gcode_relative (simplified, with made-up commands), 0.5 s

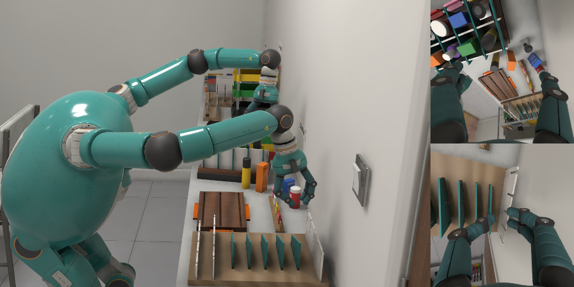R 655 -334 155, 28 6 -96, 94 20 29, 18, tips 0 -19 144, 12 16 145, -12 16 145. L 595 167 199, -8 -15 -98, 86 -50 1, 126, tips 0 75 145, 12 -74 147, -12 -74 147. Base. Camera 437 -1618 754, 0 94 -33, 100 1 2

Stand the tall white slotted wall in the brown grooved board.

T1 G91 G1 X33.4 Y-31.1 Z-45.1 A0.4 B-2.3 C-10.3 S21.4
T1 M100 (thumb) 0.0 -1.0 0.6
T1 M100 (index) 0.0 2.7 0.9
T1 M100 (middle) 0.0 2.7 0.9
